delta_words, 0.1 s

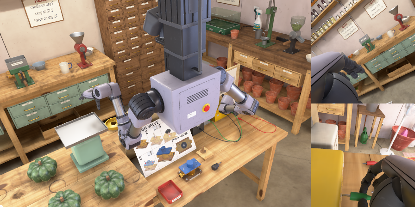R 496 1243 1680, -16 92 35, 98 11 17, 1, tips 16 34 108, 22 55 109, 5 46 62, -12 43 56, -28 40 51. L -454 845 1349, -25 93 25, 68 36 -64, 96, tips 15 12 123, 26 -105 124, 5 -106 125, -16 -106 122, -40 -102 103. Base. Camera 2066, -4 55 83, 100 8 0

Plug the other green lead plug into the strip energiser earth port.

R left 3 up 1 away 5 tipaway 0 close 1t503513494i499490494m500499500r500500500l500500500 L right 0 B500500500
